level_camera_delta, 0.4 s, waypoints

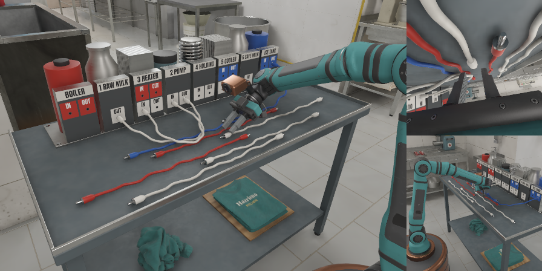R 103 529 953, -63 61 -48, 60 0 -80, 28. Camera 568, 1 51 86, 100 -2 0

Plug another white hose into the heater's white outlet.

R498524498
